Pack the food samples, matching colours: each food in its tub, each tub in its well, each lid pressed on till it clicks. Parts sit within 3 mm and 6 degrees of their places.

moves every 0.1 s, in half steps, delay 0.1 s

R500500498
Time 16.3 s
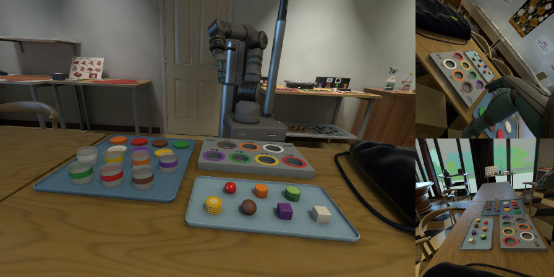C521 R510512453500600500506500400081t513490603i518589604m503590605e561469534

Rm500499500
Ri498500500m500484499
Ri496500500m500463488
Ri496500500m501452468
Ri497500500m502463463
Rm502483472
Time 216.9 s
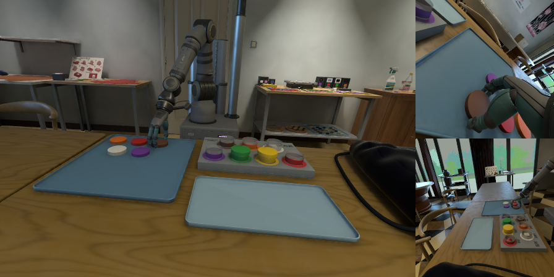C521 R455567418500600500459500409056t513504605i520573605m505572606e492465491

Ri500496500m500496500
Ri500495500m500495500
Rt500508500
hold
R498496500
R498486498
R500482500e499498518
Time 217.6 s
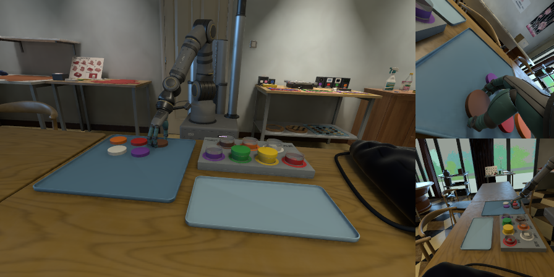C521 R455567418500600500459500409054t513506605i520572605m505572605e492465491

R502482500502500498500e512498514
R506478501500498498500e523504516
R506472499e536502513
R507468497
R507468497498498502500
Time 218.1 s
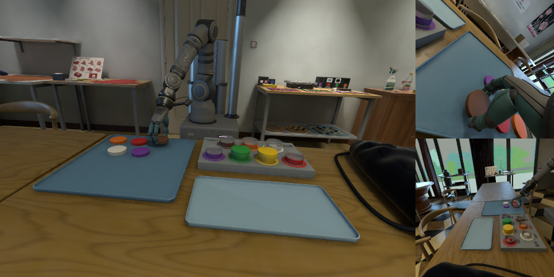C521 R456563419500600501460501408054t513506605i520572605m505572605e494465493

R507470497
R507474497
R517468497500494500500
R548450494498484500500
R581436492496474499500
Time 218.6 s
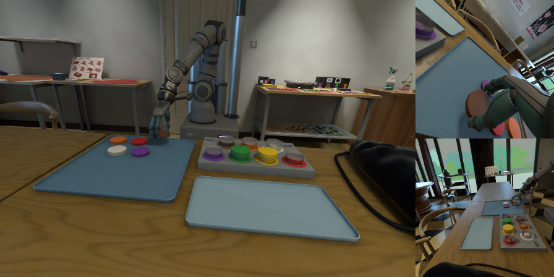C521 R458558418500600500462500408054t513506605i520572605m505572605e503465494

R614438490494464499500e597526548
R630452487494458501500e575524556
R641470487494456499500e549520558
R645484487494454499500e531514552
R646494488494454499500e516510546
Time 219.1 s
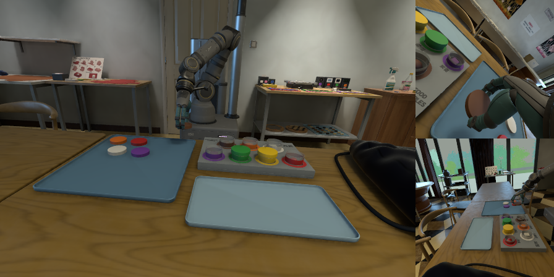C521 R481548415500600496485496401054t513506605i520572605m505572605e520470502

R645498487494454499500e503504537
R638500488494454499500e493500527
R626502488494458499500e487496518
R607506491496464499500e481492507
R583512493496474499500
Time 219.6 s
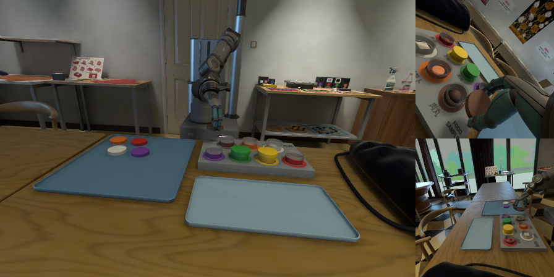C521 R508548412501600492515492401054t513506605i520572605m505572605e522471509

R552514495498484498500
R527514497
R511510498
R504506499500498500500
hold
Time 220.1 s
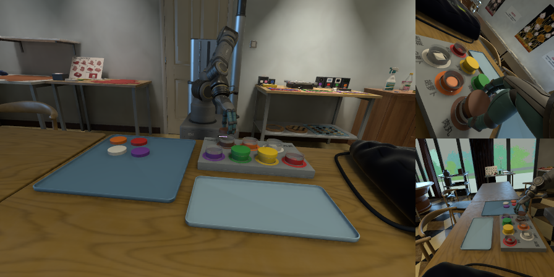C521 R517550412502600492524491403054t513506605i520572605m505572605e519470508

hold
hold
R496514497
R496528497500500502500
R496532497
R498526498
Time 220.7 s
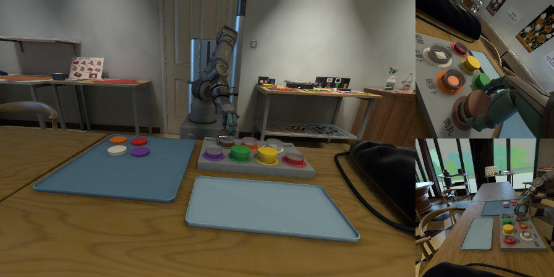C521 R517552411502600492525491404054t513506605i520572605m505572605e517469507

R499516496
R501510492
R501508492506500501500e487496481
R501508492510500502500e498498479
R499508496513500504500e509502483
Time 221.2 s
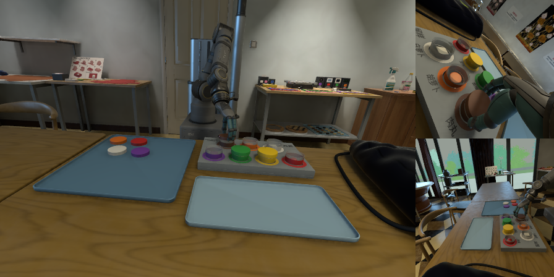C521 R517556411501600492525492403054t513506605i520572605m505572605e513467503

R498508500513500504500e519506487
Re518506493
R498504502506500501500
hold
hold
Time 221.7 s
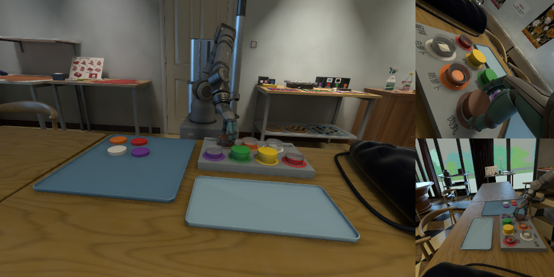C521 R517557411499600499525500403054t513506605i520572605m505572605e515468501

hold
hold
R498500500500502500500t500504500i500498500m500498500
Rt501500500i500500501m500499500
R500500500500504500500t500499500i500501500m500501500
R498498500500504500500t500498500i500501500m500502500
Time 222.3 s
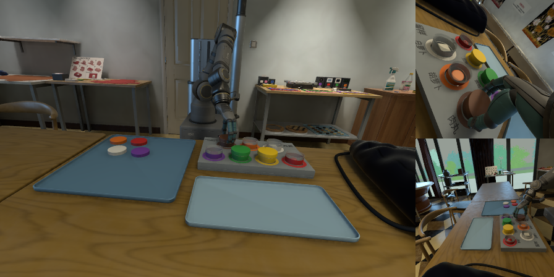C521 R517557411499600500525500403055t513505605i520573606m505572606e516468501

R498488500500504500500t500498500i500502500m500502500
R490476498500504500500t500497500i500503500m500503500
R469464494500510500500t500492500i500509500m500509500
R441458487500516500500t500491500i500509500m500509500
R408464481500524500500e506502491
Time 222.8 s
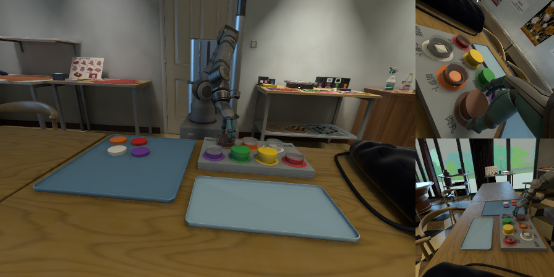C521 R516554411499600500521500402064t513501605i520577606m505577606e519469503

R382476477500530498500e487496473
R367488474500534500500e473490459
R361494473500536500500e466490451
R359498472500538500500e459488448
R357500472500538500500e453490445
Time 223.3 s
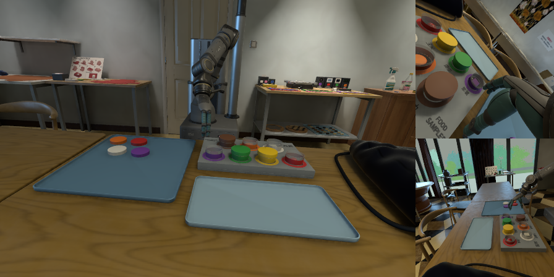C521 R494550407500600500503500400077t513494605i521584606m505584606e517469498

R357500472500538500500e451494442
R357502472500538500500e456500437
R358506474500538500500e464508430
R360516475498536500500e472516420
R368530476498534500500e475524412
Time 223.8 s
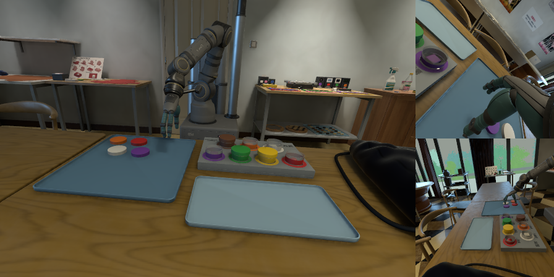C521 R467550402500600501477501403077t513494605i521584606m505584606e509468486

R380546478500530500500e476532410
R407556485500524500500
R435560490500518500500
R462550495
R480538496
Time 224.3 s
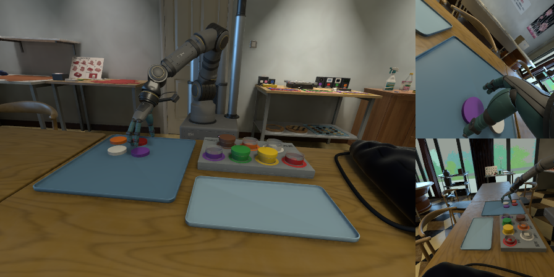C521 R446558399500600500460501409077t513494605i521584606m505584606e504473471

hold
hold
hold
hold
hold
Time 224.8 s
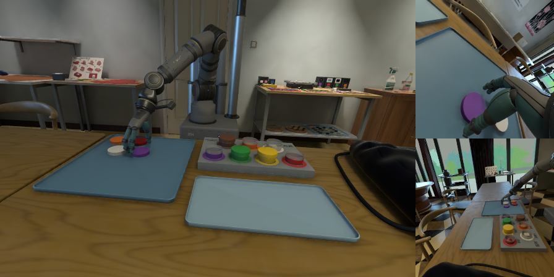C521 R444563398500600500457500410077t513494605i521584606m505584606e502475468

hold
R498512498t500502500i499499500m500498500
R498524498t500504500i499497500m500496500
R498528498t500504500m500496500
R498524498t500504500i500497500m500495500
R500516498t500504500i500497500m500495500
